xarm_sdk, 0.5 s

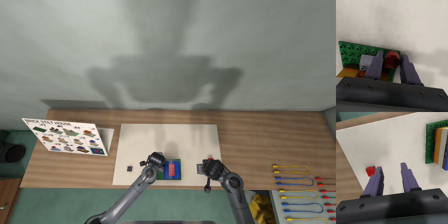R 199 -200 930, 0 0 -100, 1 100 0, 39. L 241 59 833, 0 0 -100, 100 -1 0, 38. Base. Head 0 68. Camera 217 0 1765, 37 0 -93, 0 -100 0
right.set_servo_cartesian([198.8, -200.4, 930.3, -180.0, 0.0, 179.5])
right.set_gripper_position(351)
left.set_servo_cartesian([241.0, 58.6, 833.1, -179.9, -0.1, 89.4])
left.set_gripper_position(346)
base.move(0.0, 0.0, 0.0)
head.move(-0.1, 68.0)

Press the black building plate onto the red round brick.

right.set_servo_cartesian([198.9, -200.4, 930.2, -180.0, 0.0, 179.5])
left.set_servo_cartesian([238.6, 68.5, 880.5, -180.1, -0.1, 89.5])
base.move(-0.1, 0.1, 0.0)
head.move(0.0, 68.0)
